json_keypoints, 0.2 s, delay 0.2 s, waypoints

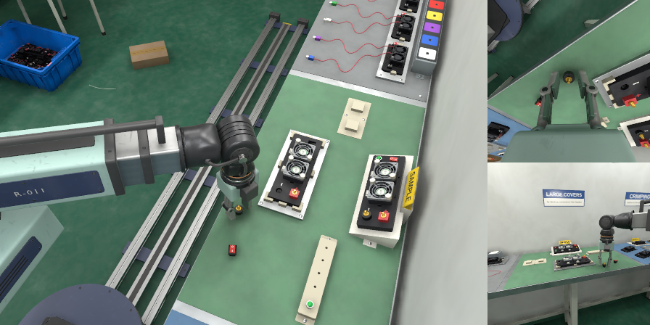R 351 -425 26, 0 0 -100, 87 -50 0, 33. Base. Camera -75 -612 796, 56 23 -79, 37 -93 0
{"arm": {"points": [351.2, -425.1, 145.6, 328.3, -411.6, 25.6, 374.3, -438.0, 25.5]}, "base": [0.0, 0.0, 0.000]}

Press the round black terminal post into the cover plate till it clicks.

{"arm": {"points": [351.2, -425.1, 145.6, 342.7, -419.8, 25.6, 360.0, -429.8, 25.6]}, "base": [-0.1, 0.0, 0.000]}
